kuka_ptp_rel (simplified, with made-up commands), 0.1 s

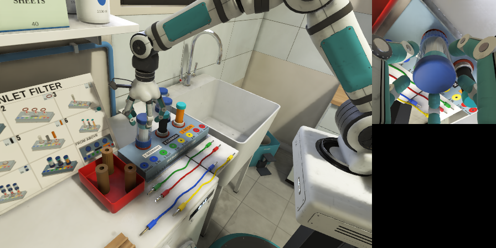R joints -2 38 86 0 56 118, 663 19 166, -1 0 -100, -44 -90 1, 70, tips 0 -43 146, 41 -14 147, 25 35 147, -25 35 147, -41 -13 147. Torso joints 746. Base. Camera 350 576 599, 23 -79 -57, -92 -36 14

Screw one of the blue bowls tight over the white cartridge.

PTP_REL {A1 0.00, A2 -0.13, A3 0.21, A4 0.04, A5 -0.27, A6 -11.01}
